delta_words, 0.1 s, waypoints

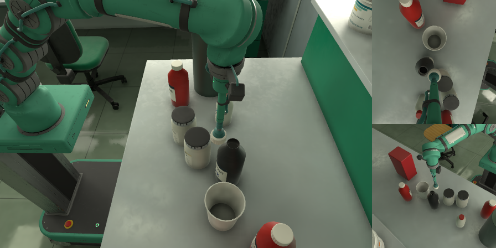R 59 504 380, 0 100 0, -97 0 -26, 0. Camera 746, -4 77 64, 100 5 0

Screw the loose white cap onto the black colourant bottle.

R right 36 down 12 near 1 tipaway 0
